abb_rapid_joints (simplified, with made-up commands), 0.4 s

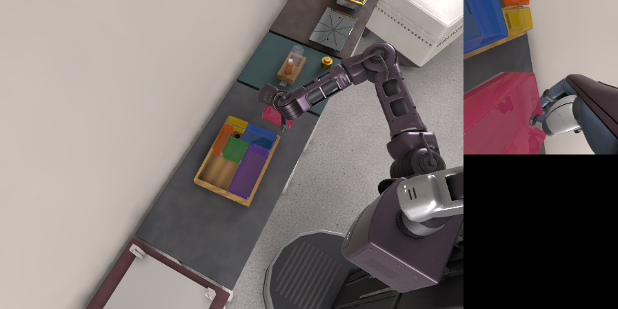R joints 99 53 -124 109 32 -73 51, 534 -314 103, 7 -67 -74, 98 18 -7, 0, tips 13 34 104, 20 45 105, 6 43 104, -8 34 51, -17 33 46. Torso joints 602. Base. Camera 241 365 1143, 25 -37 -90, -83 -56 0
MoveAbsJ [99.2,53.5,-123.8,109.4,32.1,-72.6,50.8], v10, fine, tool0;
g_MoveTo 0.0;
Set_thumb [13.4,34.2,103.9];
Set_index [20.1,44.6,105.5];
Set_middle [5.5,43.0,104.4];
Set_ring [-8.3,33.6,51.4];
Set_little [-17.3,33.1,46.4];
Set_torso [602.3];
Set_base [0.0,0.0,0.0];

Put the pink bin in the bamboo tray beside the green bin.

MoveAbsJ [103.5,39.2,-122.6,107.4,42.9,-78.7,53.7], v300, fine, tool0;
Set_thumb [17.2,65.6,85.7];
Set_index [15.3,26.6,96.4];
Set_middle [3.5,28.7,95.4];
Set_ring [-8.4,33.6,49.7];
Set_little [-17.4,33.1,44.6];
Set_torso [604.3];
Set_base [0.0,-0.1,0.0];
